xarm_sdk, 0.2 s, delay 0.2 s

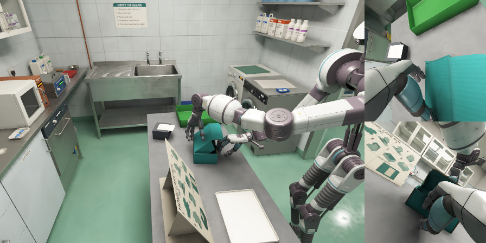R 655 11 38, 55 7 -83, 83 9 55, 32, tips 21 32 153, 29 84 155, 5 84 155. L 824 -19 113, -17 50 -85, -57 65 50, 107, tips 21 7 153, 30 -121 155, 6 -121 154. Base. Camera 823 1061 843, 7 -87 -50, -100 -9 1
right.set_servo_cartesian([654.6, 10.5, 37.7, 146.3, -0.3, 96.7])
right.set_gripper_position(226)
right.move_thumb(20.8, 31.8, 153.0)
right.move_index(29.5, 83.8, 154.7)
right.move_middle(5.2, 84.0, 154.8)
left.set_servo_cartesian([824.1, -18.5, 112.9, 149.7, 10.2, -144.8])
left.set_gripper_position(767)
left.move_thumb(21.2, 6.5, 153.3)
left.move_index(30.0, -121.2, 154.5)
left.move_middle(5.6, -121.3, 154.0)
base.move(0.0, 0.0, 0.0)

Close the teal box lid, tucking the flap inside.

right.set_servo_cartesian([655.1, 10.5, 37.8, 146.4, -0.3, 96.7])
right.set_gripper_position(237)
right.move_thumb(21.0, 31.1, 152.8)
right.move_index(29.5, 84.2, 154.0)
right.move_middle(6.1, 87.3, 155.3)
left.set_servo_cartesian([824.2, -16.0, 106.8, 150.1, 10.2, -144.6])
left.set_gripper_position(739)
left.move_thumb(23.9, 3.2, 153.6)
left.move_middle(5.6, -121.5, 154.0)
base.move(0.0, -0.1, 0.0)
